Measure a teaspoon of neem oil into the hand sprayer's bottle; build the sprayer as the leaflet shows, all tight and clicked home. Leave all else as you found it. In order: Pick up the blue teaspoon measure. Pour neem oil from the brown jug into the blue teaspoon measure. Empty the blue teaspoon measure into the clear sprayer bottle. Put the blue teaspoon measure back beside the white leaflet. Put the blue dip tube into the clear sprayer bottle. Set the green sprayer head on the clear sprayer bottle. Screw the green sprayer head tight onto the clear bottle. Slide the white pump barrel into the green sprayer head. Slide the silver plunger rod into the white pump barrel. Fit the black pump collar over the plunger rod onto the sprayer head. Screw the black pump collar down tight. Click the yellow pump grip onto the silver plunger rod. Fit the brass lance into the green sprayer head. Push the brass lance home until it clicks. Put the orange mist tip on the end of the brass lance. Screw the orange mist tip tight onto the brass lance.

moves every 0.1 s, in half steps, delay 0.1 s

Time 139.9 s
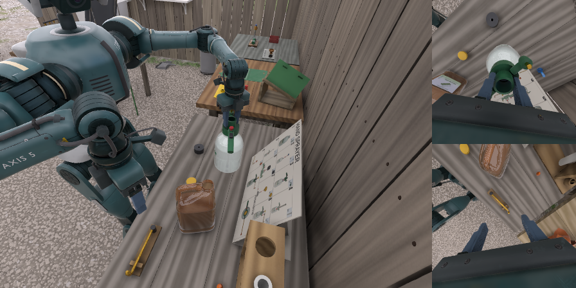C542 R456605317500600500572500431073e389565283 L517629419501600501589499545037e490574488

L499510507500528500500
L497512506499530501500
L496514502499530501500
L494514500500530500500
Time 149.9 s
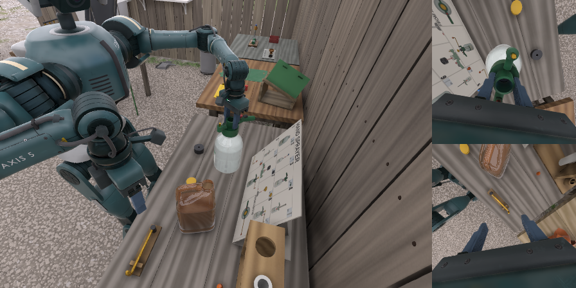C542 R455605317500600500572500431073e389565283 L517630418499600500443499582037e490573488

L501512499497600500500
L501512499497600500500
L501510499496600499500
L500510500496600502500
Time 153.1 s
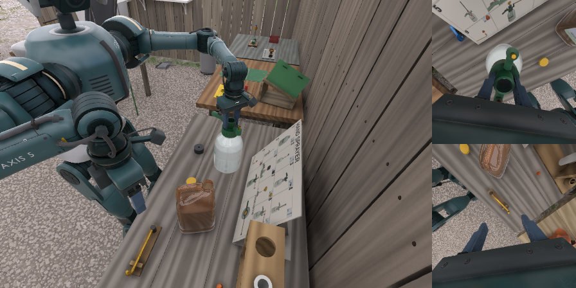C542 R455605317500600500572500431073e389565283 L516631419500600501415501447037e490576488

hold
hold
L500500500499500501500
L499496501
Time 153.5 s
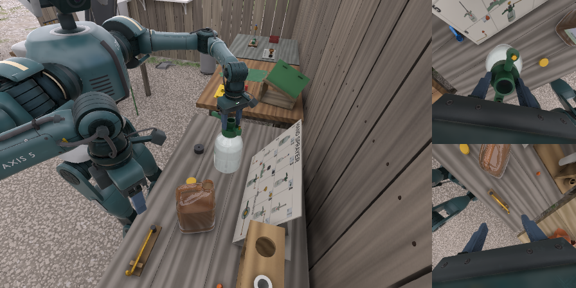C542 R456605317500600500572500431073e389565283 L517632418500600500415500447052e490576488

L499480501499500501500
L500462500
L500452500
L500456500500492500500
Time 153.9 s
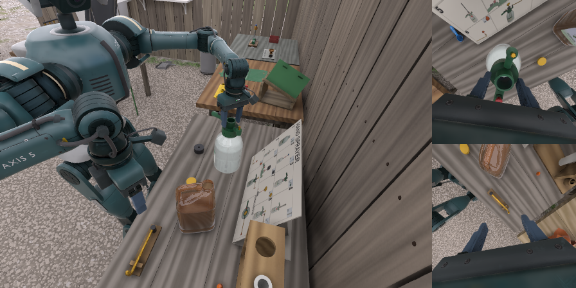C542 R456605317500600500572500431073e389565283 L517628419499600499415499447054e490574488

L500472500500454500500
L500490500501412501500
L500500500501392501500
L500500500501386501500
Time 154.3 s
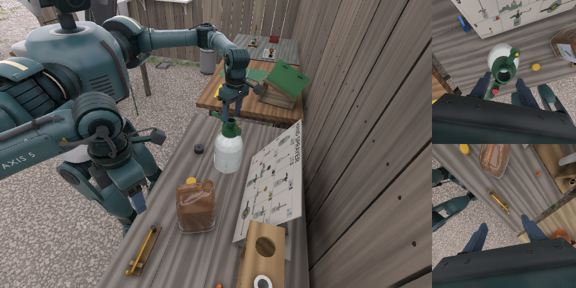C542 R456605317500600500572500431073e389565283 L516621419499600499436499423054e490571488

L500500500501386501500
L500500500500384503500
L500502500500388503500
L500502500501386501500
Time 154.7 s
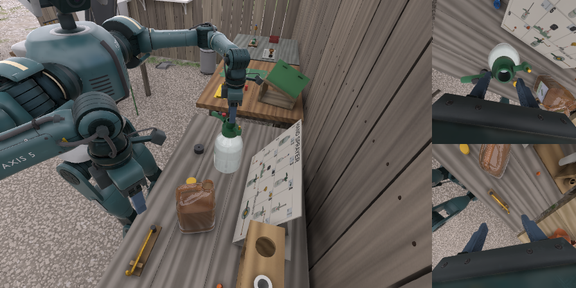C542 R456605317500600500572500431073e389565283 L517621418499600499512499401054e490572488

L500500500503386503500e499490501
L500500500501384501500
L500500500501386501500
L500500500501386501500
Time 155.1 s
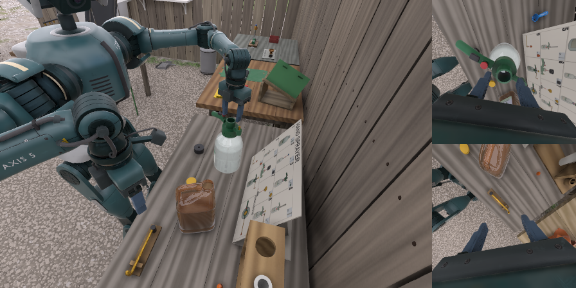C542 R456605317500600500572500431073e389565283 L517622419499600499581500442054e490570488

L500500500501388501500
L500500500501388501500
L500500500501386501500
L500500500501386501500
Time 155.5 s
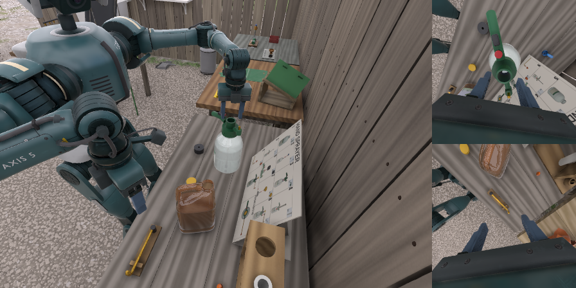C542 R456605317500600500572500431073e389565283 L516622419499600499598501519054e490570489

L500500500501386501500
L500500500503386503500
L500500500503386503500
L500500500501386501500
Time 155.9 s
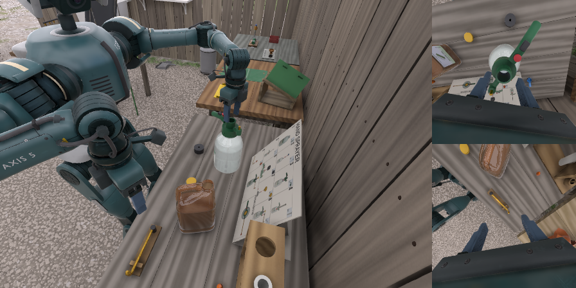C542 R456605317500600500572500431073e389565283 L517622419499600499552501585054e490570488

L500500500501384501500
L500500500501386501500
L500500500501388501500
L500500500501388501500
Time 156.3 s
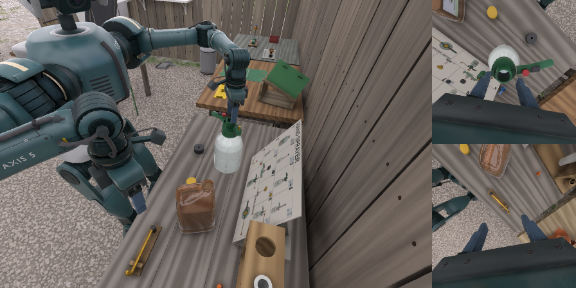C542 R456605317500600500572500431073e389565283 L517622419499600499473501596054e490570488

L500500500501386501500
L500500500503386503500e499488501
L500500500503384503500
L500500500501392501500
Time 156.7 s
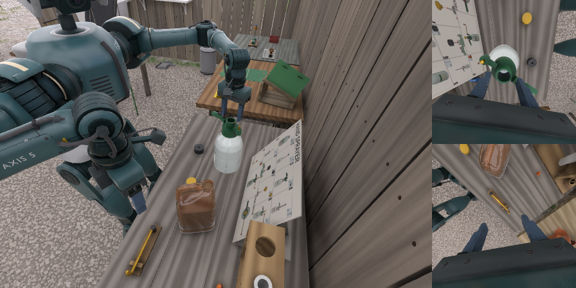C542 R456605317500600500572500431073e389565283 L516622419499600499411500546054e490569489

L500500500500434500500
L500502500500474500500
L500520500
L500538500
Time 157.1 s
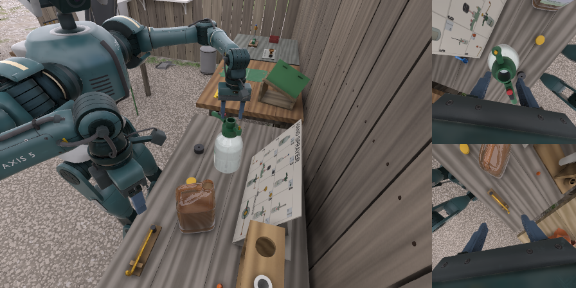C542 R456605317500600500572500431073e389565283 L516622419499600499400499496054e490568489

L500542500
L500536500
L499526499
L499518499
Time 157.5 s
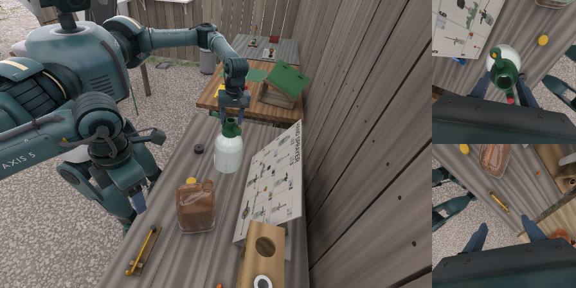C542 R456605317500600500572500431073e389565283 L516629419499600499400499497054e490571489

hold
L500502500
L500500500500500500460
L500500500500500500460
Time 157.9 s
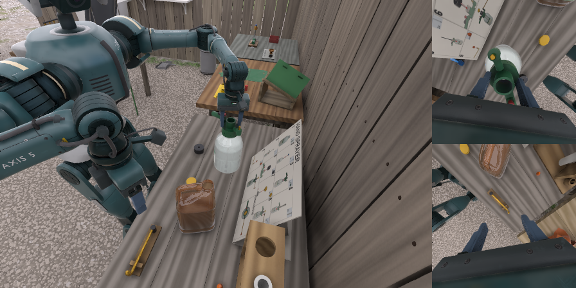C542 R456605317500600500572500431073e389565283 L516632418499600499400499497054e490572488

L500500500500500500460
L500500500500500500460
L500500500500500500490
L500500500500500500490
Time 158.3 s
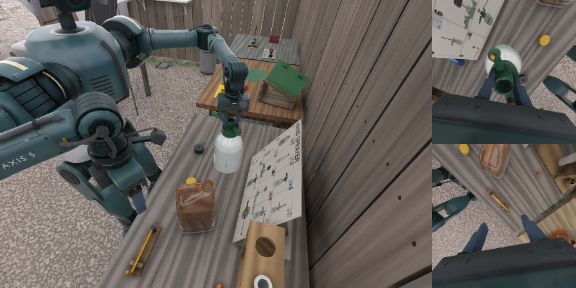C542 R456605317500600500572500431073e389565283 L516632418499600499400499497038e490572488

L500500500500500500490
hold
hold
hold
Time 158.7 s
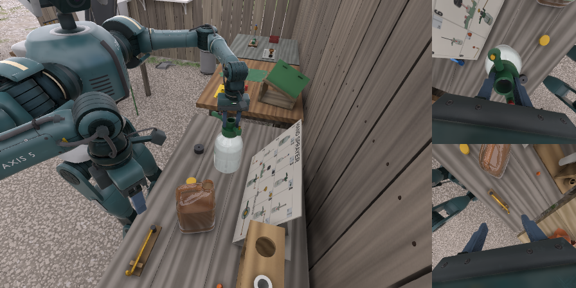C542 R456605317500600500572500431073e389565283 L516632418499600499400499497038e490572488

hold
hold
L500502500500512500500
L500504500500546500500
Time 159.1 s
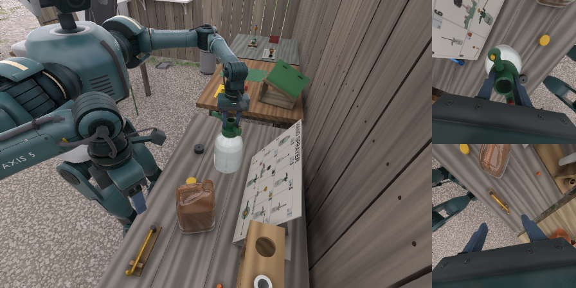C542 R456605317500600500572500431073e389565283 L516632418499600499400499497038e490572488

L500508500499580499500
L500512500499598499500
L500510500499600499500
L500510500499600499500
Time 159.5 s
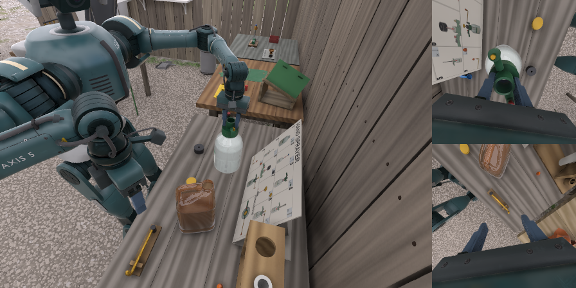C542 R455605317500600500572500431073e389565283 L516632418499600499410499543038e490573488

L500510500497600500500
L500510500496600499500
L500512500496600499500
L500510500496600499500
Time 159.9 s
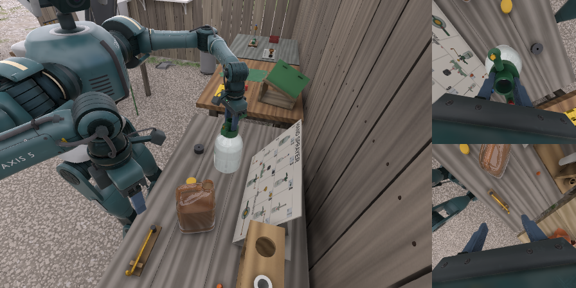C542 R455605317500600500572500431073e389565283 L516632418499600500460499592037e490574488

L500510500496600499500
L501510499496600499500
L501510499494600500500
L500510500494600500500
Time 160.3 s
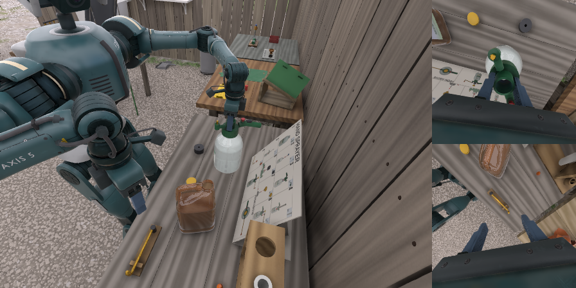C542 R455605317500600500572500431073e389565283 L516632418499600501530499595037e490574487

L500510500494602500500
L500510500494600500500
L499510499493600502500
L499510499493600502500
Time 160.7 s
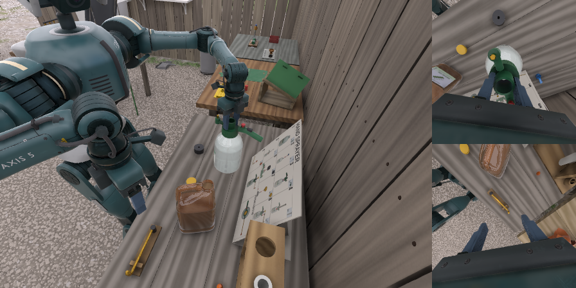C542 R455605317500600500572500431073e389565283 L516632418500600501585500553037e490574487

L499510499494600503500
L500510500496600502500
L500512500496600502500
L500510500496600502500
